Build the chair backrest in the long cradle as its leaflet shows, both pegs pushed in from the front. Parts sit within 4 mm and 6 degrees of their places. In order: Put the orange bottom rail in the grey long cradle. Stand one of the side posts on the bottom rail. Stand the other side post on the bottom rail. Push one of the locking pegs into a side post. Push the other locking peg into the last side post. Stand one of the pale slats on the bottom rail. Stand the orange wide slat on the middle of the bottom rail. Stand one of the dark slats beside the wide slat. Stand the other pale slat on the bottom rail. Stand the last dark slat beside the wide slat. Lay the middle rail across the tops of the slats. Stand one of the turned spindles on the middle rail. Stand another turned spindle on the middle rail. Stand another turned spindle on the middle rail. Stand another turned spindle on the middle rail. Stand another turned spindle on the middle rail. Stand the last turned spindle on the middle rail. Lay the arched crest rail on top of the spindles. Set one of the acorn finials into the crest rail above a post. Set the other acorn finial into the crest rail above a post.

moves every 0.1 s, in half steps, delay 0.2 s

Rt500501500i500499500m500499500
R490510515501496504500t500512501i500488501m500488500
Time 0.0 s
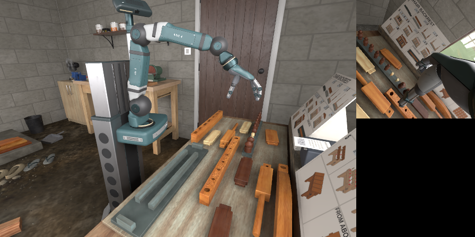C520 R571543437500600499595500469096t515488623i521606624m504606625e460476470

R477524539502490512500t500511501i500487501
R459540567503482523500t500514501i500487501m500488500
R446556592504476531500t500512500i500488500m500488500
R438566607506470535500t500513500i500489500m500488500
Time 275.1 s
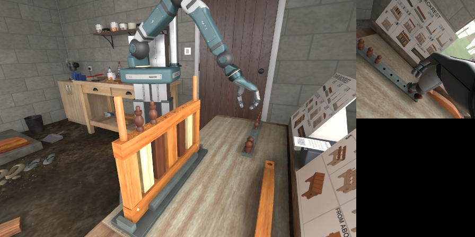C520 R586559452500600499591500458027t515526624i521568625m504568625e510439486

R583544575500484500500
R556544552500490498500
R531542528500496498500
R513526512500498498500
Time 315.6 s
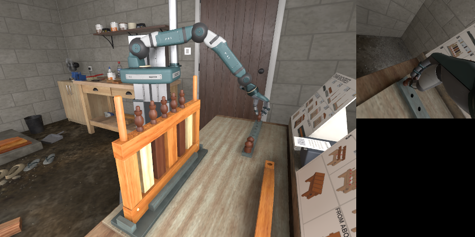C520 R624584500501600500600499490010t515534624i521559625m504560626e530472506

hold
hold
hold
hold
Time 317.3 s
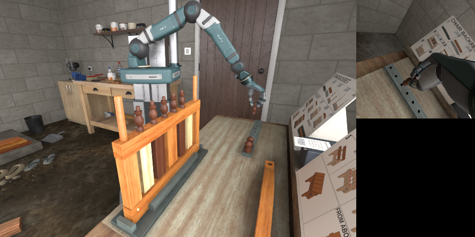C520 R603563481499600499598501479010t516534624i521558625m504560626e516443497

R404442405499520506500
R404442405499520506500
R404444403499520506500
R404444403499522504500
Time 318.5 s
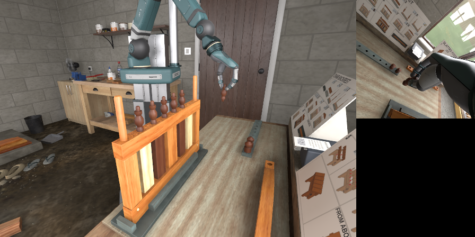C520 R544527424490600500577508437009t515534624i521557625m504559625e475414485

R390450415498530500500
R388472447497536492500
R393500482494538483500
R425524500494528485500
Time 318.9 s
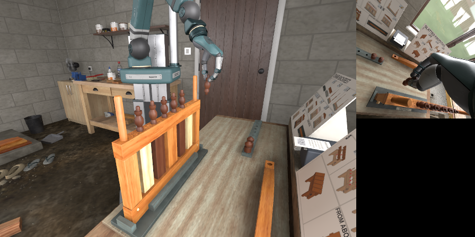C520 R523516406491600502562508422009t515534624i521557625m504559625e465411486

R461538503497516492500
R484530498t500511497i500495499
Rt500509497i500496499m501495498
R496500499
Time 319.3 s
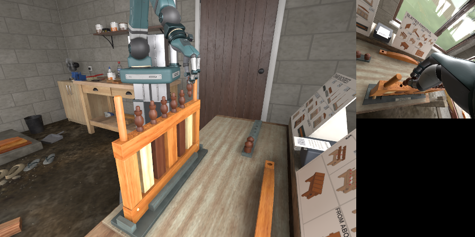C520 R511521406500600501548500412009t515534624i521557625m504559625e462410487

hold
Rm500495498
hold
R500500498
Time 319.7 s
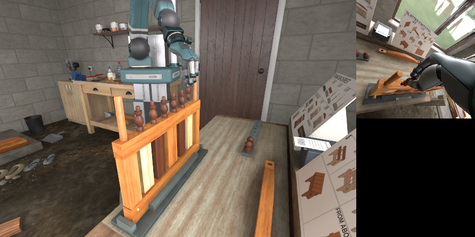C520 R510522406500600500548500412010t515534624i521558625m504560625e462410487

hold
hold
hold
R504512503496496499500
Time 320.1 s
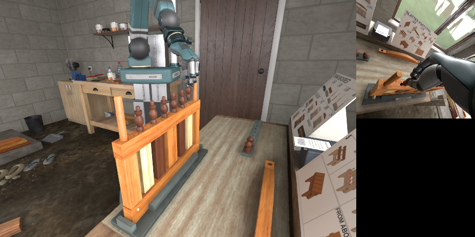C520 R511522406500600500548500412010t515534624i521558625m504560625e462410486

R506520503492492501500
R504516503
hold
hold
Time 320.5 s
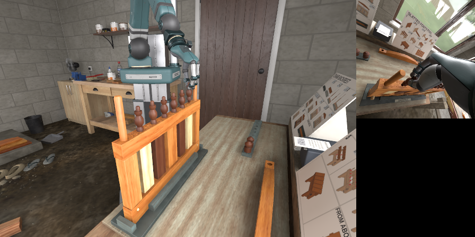C520 R511525406499600497551498414010t515534624i521558625m504560625e463411485

hold
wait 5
R498500502
R498502502
R498508500
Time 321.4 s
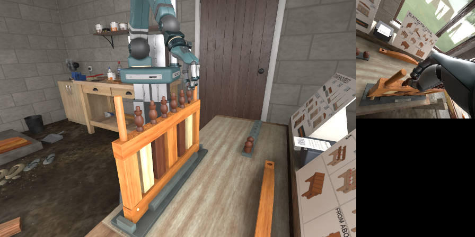C520 R511525406500600497551498414010t515534624i521558625m504560625e463411485

R498514500
hold
hold
hold
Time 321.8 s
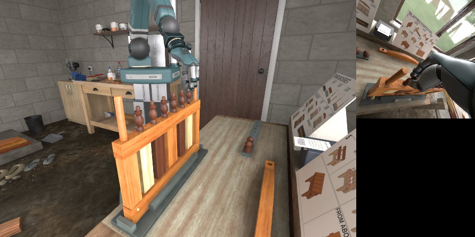C520 R511527406499600497551498414010t515534624i521558625m504560625e464411484

R502506498498498502500
R502512498500496502500t500507498i500497499m500496499
R502510498t500502500i500499500m500499500
Rt500499500i500501500m500501500
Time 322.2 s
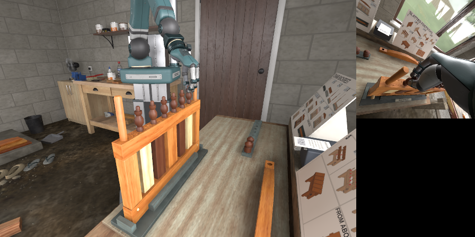C520 R511528406499600496552497415010t515534624i521558625m504560625e464412483

Rt500497500i500503500m500503500
Rt500495500i500505500m500505500
Rt500488500i500514500m500510499
Rt500491500i500511500m500509500
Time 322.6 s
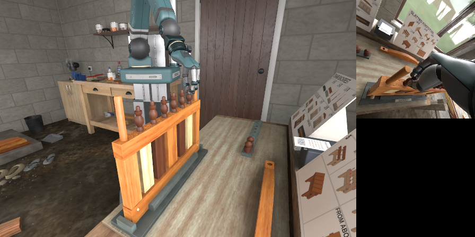C520 R511529406498600497552498415014t515532625i521560625m504562626e465412483

hold
hold
hold
hold
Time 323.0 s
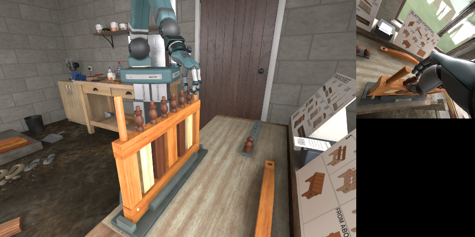C520 R511529406498600497552498415034t515522624i521571625m504571626e465412483

hold
R500478502
R502454502
R507430505502498500500
R515418510504496503500t500499500i500501500m500501500
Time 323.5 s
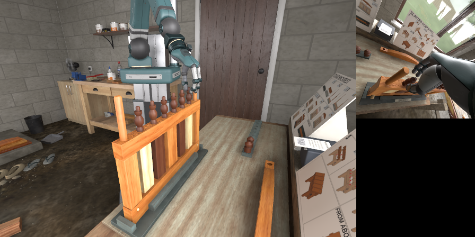C520 R511524406499600497552498415034t515522624i521571625m504571626e463410486

R532424518509492505500
R545440526513490506500
R545460524511492506500
R534474519510494503500
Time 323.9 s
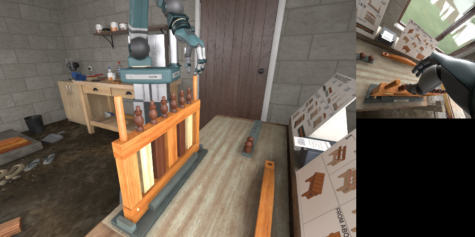C520 R517509410495600502556504418036t515521624i521572625m504572626e460407493

R519488511506496503500
hold
R502500500
hold
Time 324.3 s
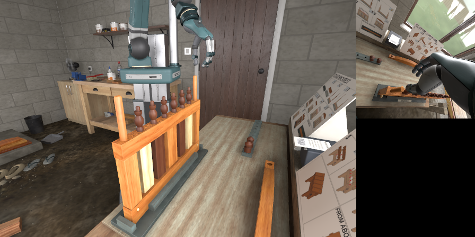C520 R522505413493600506559509420036t515521624i521572625m504572626e461407494

hold
B505500492
B514500477
R497500496 B523499459
B531498445
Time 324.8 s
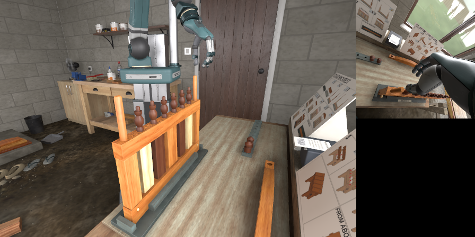C520 R520505411493600506558509419036t515521624i521572625m504572626e460407491

B537498435
R498500500 B541497431
B541497429
B539497433
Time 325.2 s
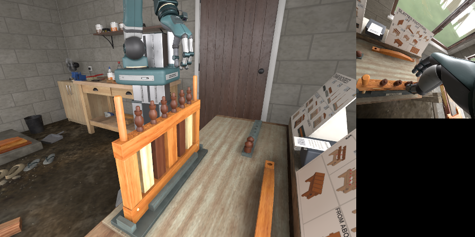C520 R495505387494600507544509410036t515521624i521572625m504572626e448407476

B535498441
B528498453
R502498502 B520499466
B511499482
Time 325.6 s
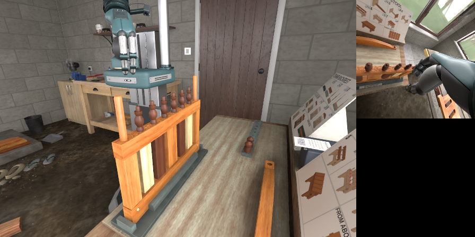C520 R462506366496600509526509404036t515521624i521572625m504572626e434407463

R503498504 B507500496
B511500503
R500500500 B523500506
B536500508
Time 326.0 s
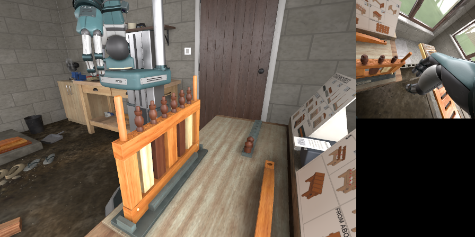C520 R454505361496600509521509403036t515521624i521572625m504572626e431407459

B548500511
B556500513
B561501514
B564501515
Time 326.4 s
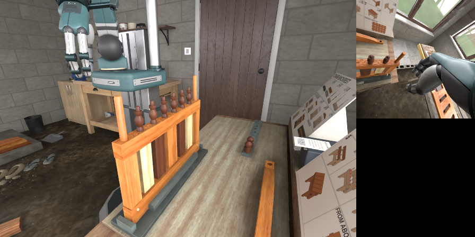C520 R447505348496600508523509403036t515521624i521572625m504572626e421407444

B566501514
B566501513
B562501513
B556500511
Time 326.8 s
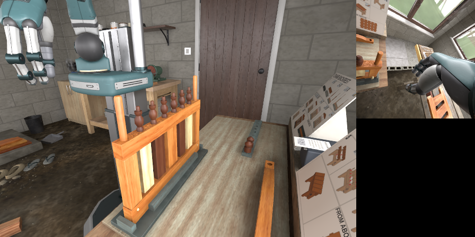C520 R437505326496600508528509404036t515521624i521572625m504572626e407407420

B548500509
B538500508
B527500507
B514500504
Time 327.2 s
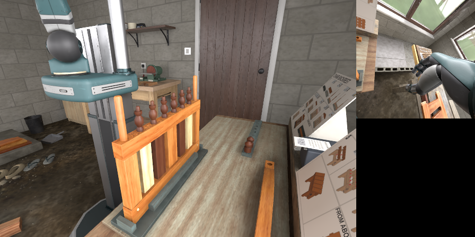C520 R429506308496600508530509405036t515521624i521572625m504572626e397407402

hold
hold
hold
hold
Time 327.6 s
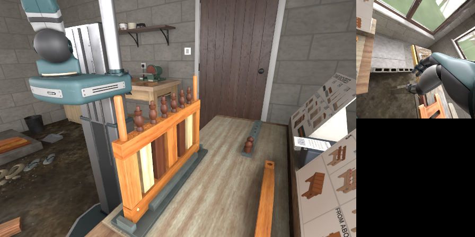C520 R429505304495600508532509406036t515521624i521572625m504572626e396407399

hold
hold
hold
R525512507500494500500
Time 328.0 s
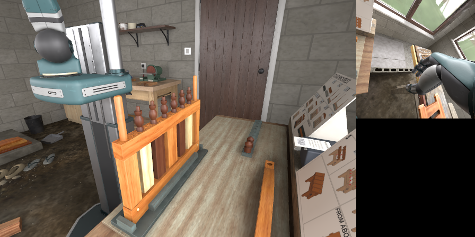C520 R428505304495600508531509406036t515521624i521572625m504572626e395407399

R554528517500488500500
R585544525498482498500
R607554532498478498500
R618558536498476498500
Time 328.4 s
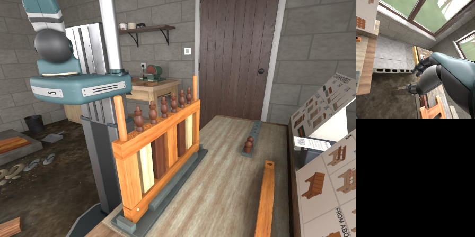C520 R435509306495600508537509407036t515521624i521572625m504572626e399408397

R624558538499476496500
R626560541499476496500
R626560541499476496500
R624560540499476496500
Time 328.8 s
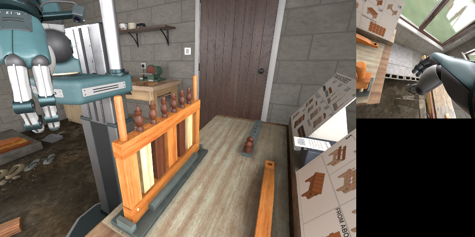C520 R460521313496600506553507415036t515521624i521572625m504572626e409413391

R624560540499478496500
R624560540499480496500
R626560539499480496500
R624560538499480496500
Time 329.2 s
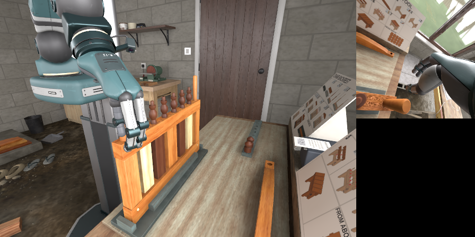C520 R485534321497600504566506425036t515521624i521572625m504572626e424421385

R624558540499482496500
R624558540499484496500
R624560540501484496500
R622560540499486496500
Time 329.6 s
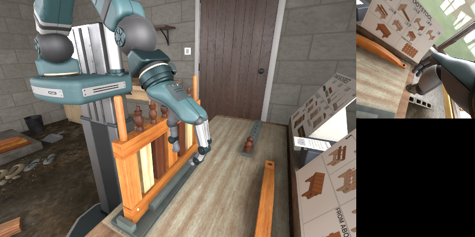C520 R510547328498600504576504435036t515521624i521572625m504572626e440434383

R622560538499486494500
R622560538499486496500
R620560538499488496500
R610558535501490496500
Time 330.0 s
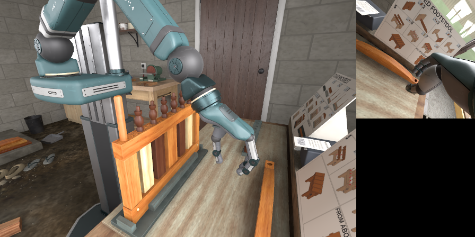C520 R536560336500600504583502444036t515521624i521572625m504572626e454453383

R595556531501492496500
R564552522499494496500
R533544510
R512526504
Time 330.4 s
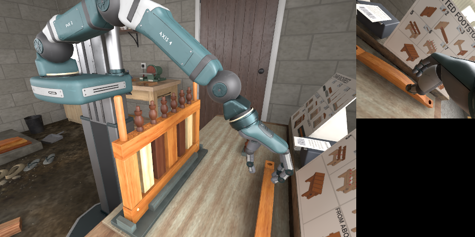C520 R557572343501600504587502450036t515521624i521572625m504572626e463474386

hold
hold
hold
R500522502
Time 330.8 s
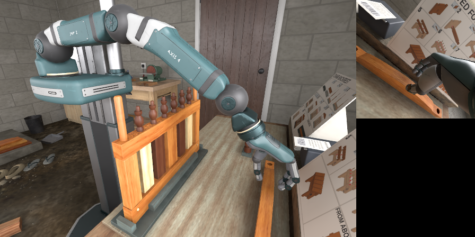C520 R560577343502600504587500451036t515521624i521572625m504572626e464478386

R500546502
R500554502500500500500
R500546500
R500526500
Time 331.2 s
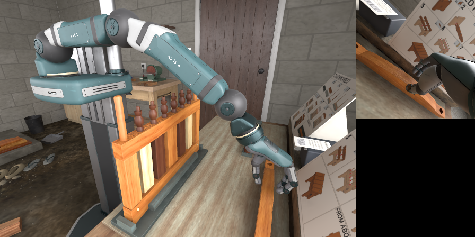C520 R560583344502600504587500451036t515521624i521572625m504572626e465485386

R500510500
hold
Rt500506500i500495500m501494500
hold
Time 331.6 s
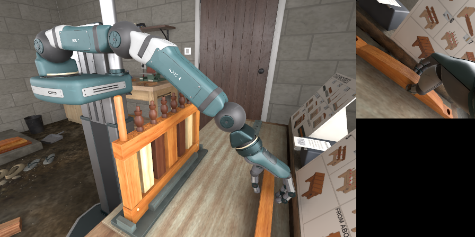C520 R560588344502600504587500451036t515521624i521572625m504572626e465489386

Rm500494500
Rt500502500i500495500m500494499
Rt500499500i500495500m500499499
Rt500501500i499500500m500498499
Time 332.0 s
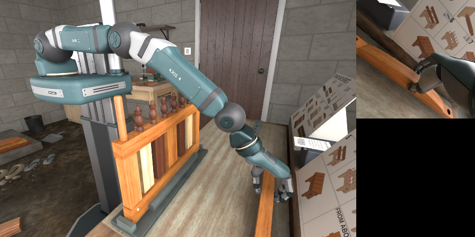C520 R560588344502600504587500451027t515525625i521567625m504567626e465488386

Rt501509498i499497499m500497499
Rt502517496i499493498m500495499
Rt502520494i500489496m500492497
hold
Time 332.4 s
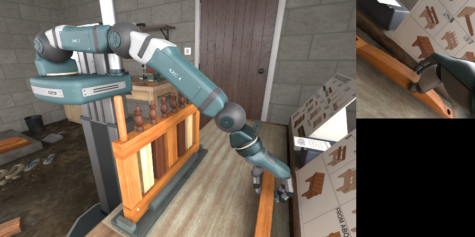C520 R560588344502600504587500451025t515527624i521566625m504566626e465489386

Ri500489496m500492497
Ri500489497
Rt501519495
hold
hold
R500498502
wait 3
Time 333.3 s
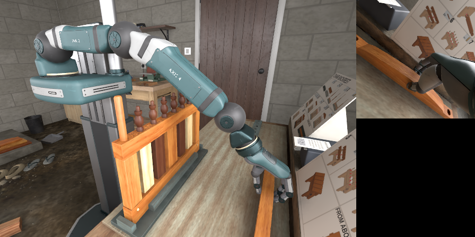C520 R560588344502600504587500451024t515527624i522566625m504566625e465488386

R500468500
R496438501
R483408510498500498500
R461396519499500496500
R442390531497500494500
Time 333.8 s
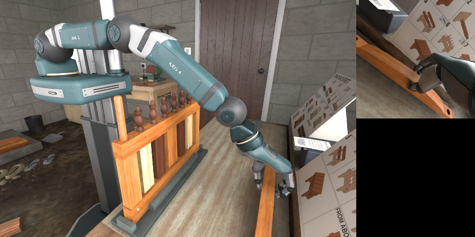C520 R559580344502600504587500451024t515527624i522566625m504566625e464476386

R424394539499502494500
R418396542499502494500
R418396542497500494500
R418396542497500494500
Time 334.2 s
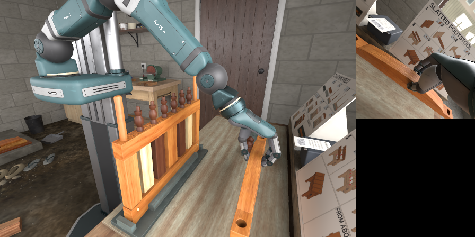C520 R547558351507600502587494450024t515527624i522566625m504566625e454446391

R418394542499502494500
R418394542499502494500
R418396542499500494500
R420398542
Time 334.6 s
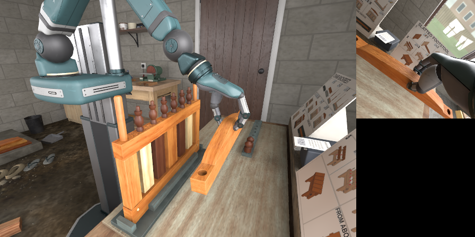C520 R529536359513599499586488450024t515527624i522566625m504566625e437423399

R420398542
R418398542503500504500
R418400540505500511500
R423408536506498517500
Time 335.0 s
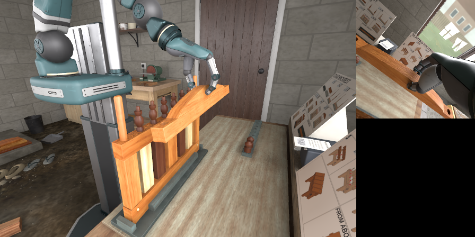C520 R512515368516599499585486450024t515527624i522565625m504566625e414409411

R431424531506498519500
R451466522506498515500
R470504514505500511500
hold
